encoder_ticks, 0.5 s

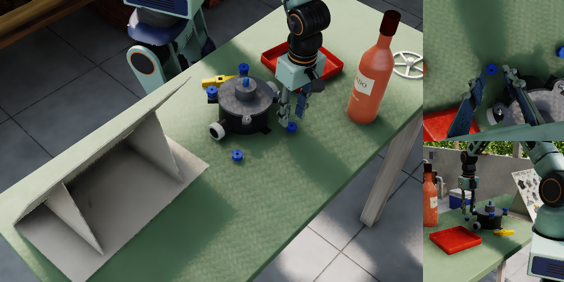R joints 40 42 3 90 -3 48 -1, 463 -341 64, 0 -1 -100, -57 -82 1, 39. Torso joints 429. Camera 590 -1219 992, -23 60 -77, 93 36 0
2501,2523,2077,3072,2017,2592,2035,39,429

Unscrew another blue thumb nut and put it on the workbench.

2382,2411,1907,3147,2135,2636,2589,39,429
